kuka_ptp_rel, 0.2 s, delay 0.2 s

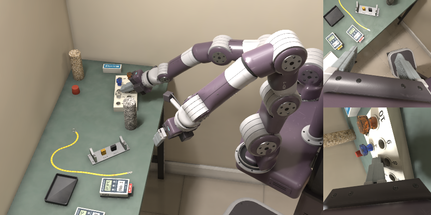R joints -17 79 11 45 -19 -10 -73, 734 36 40, 76 30 -58, -54 -21 -81, 0. L joints 46 -12 6 140 37 38 80, 297 318 298, 43 -8 -90, -42 -90 -11, 94. Torso joints 721. Base. Camera -234 1102 1410, 41 -56 -72, -81 -58 0

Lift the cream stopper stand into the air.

R: PTP_REL {A1 0.99, A2 -6.41, A3 5.45, A4 6.95, A5 1.47, A6 -5.95, A7 -2.43}
L: PTP_REL {A1 -0.03, A2 0.07, A3 0.01, A4 -0.05, A5 -0.01, A6 -0.02, A7 0.03}
